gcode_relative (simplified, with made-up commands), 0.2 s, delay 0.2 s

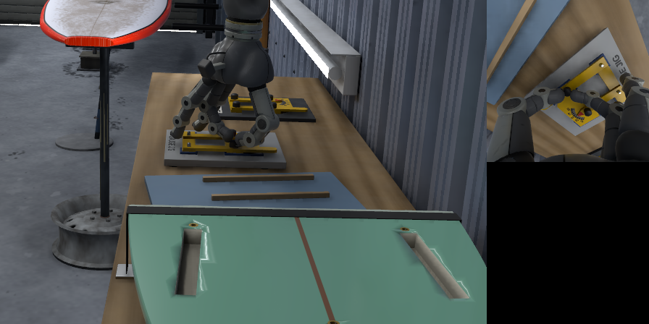R 502 420 36, -4 3 -100, -76 64 5, 9, tips 0 -18 158, 30 101 173, 0 14 160, -30 105 172. Camera 467 -882 414, 4 95 -30, 100 -3 5

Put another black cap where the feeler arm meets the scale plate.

G91 G1 X-0.9 Y-0.2 Z4.4 A0.0 B0.0 C0.0 S14.6
M100 (thumb) 0.0 -1.1 0.3
M100 (middle) 0.0 0.9 0.1
M100 (ring) 0.0 -1.2 1.2
